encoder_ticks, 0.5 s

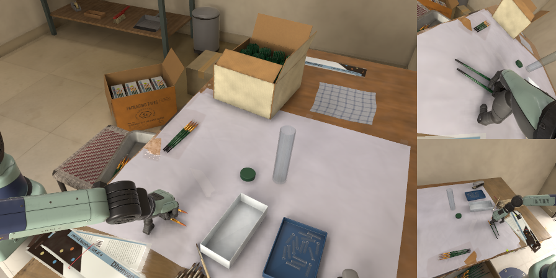R joints -40 -70 -105 108 -47 41 -48, 147 -441 1, 0 -1 -100, 100 -10 0, 27, tips 16 17 108, 16 76 109, 6 44 72, -10 40 64, -21 39 58. Camera -300 -812 781, 68 33 -66, 43 -90 -1
1591,1248,853,3282,1511,2514,1505,27,16,17,108,16,76,109,6,44,72,-10,40,64,-21,39,58

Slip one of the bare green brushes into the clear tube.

1590,1247,850,3281,1509,2512,1505,23,16,22,106,17,74,108,6,44,74,-10,40,66,-21,39,59
